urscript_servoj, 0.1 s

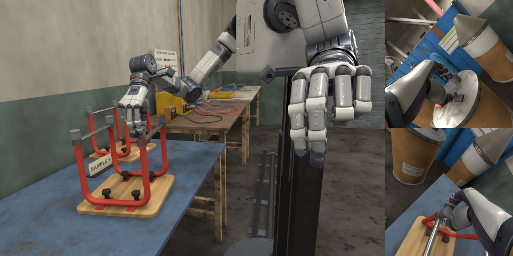R joints 41 6 -48 91 45 -77 -13, 512 95 1020, 0 0 -100, 37 93 0, 21, tips 15 28 124, 24 65 125, 6 64 125, -10 43 56, -22 42 51. L joints -49 141 -50 136 -13 -87 -172, 287 603 1104, 28 49 -82, -61 -57 -55, 40, tips 15 -19 124, 23 -74 126, 6 -75 125, -10 -40 66, -21 -39 60. Torso joints 851. Base. Camera 462 830 1201, -15 -96 -25, -98 17 -4
servoj([0.7121, 0.0981, -0.8388, 1.5921, 0.7799, -1.3524, -0.2341]) # right
rq_move(198) # right
set_thumb([0.015, 0.028, 0.124]) # right
set_index([0.024, 0.065, 0.125]) # right
set_middle([0.006, 0.064, 0.125]) # right
set_ring([-0.010, 0.043, 0.056]) # right
set_little([-0.022, 0.042, 0.051]) # right
servoj([-0.8556, 2.4663, -0.8804, 2.3694, -0.2209, -1.5175, -3.0089]) # left
rq_move(148) # left
set_thumb([0.015, -0.019, 0.124]) # left
set_index([0.023, -0.074, 0.126]) # left
set_middle([0.006, -0.075, 0.125]) # left
set_ring([-0.010, -0.040, 0.066]) # left
set_little([-0.021, -0.039, 0.060]) # left
set_torso([0.851])
set_base([0.000, 0.000, 0.0000])

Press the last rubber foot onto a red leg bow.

servoj([0.7013, 0.0998, -0.8444, 1.5805, 0.7748, -1.3336, -0.2441]) # right
rq_move(238) # right
set_thumb([0.018, 0.054, 0.115]) # right
set_index([0.021, 0.049, 0.120]) # right
set_middle([0.006, 0.053, 0.120]) # right
rq_move(147) # left
set_ring([-0.010, -0.040, 0.065]) # left
set_base([0.000, 0.000, 0.0002])
